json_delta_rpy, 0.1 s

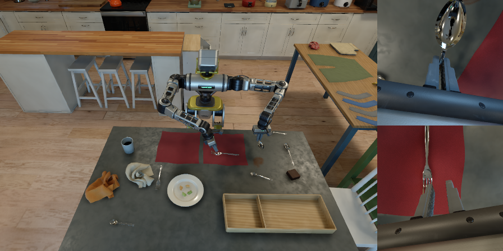R 462 79 96, 0 41 -91, 97 21 10, 22. L 339 382 78, 0 0 -100, 13 -99 -1, 6. Base. Camera 1450 -19 1210, -73 -6 -68, -7 100 -1

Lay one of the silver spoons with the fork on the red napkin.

{"right": {"position": {"x": 6.9, "y": -16.7, "z": 3.5}, "rotation": {"roll": -1.4, "pitch": -1.5, "yaw": 3.2}}, "left": {"position": {"x": 3.3, "y": -10.3, "z": 3.1}, "rotation": {"roll": -0.2, "pitch": 0.1, "yaw": 3.8}}}
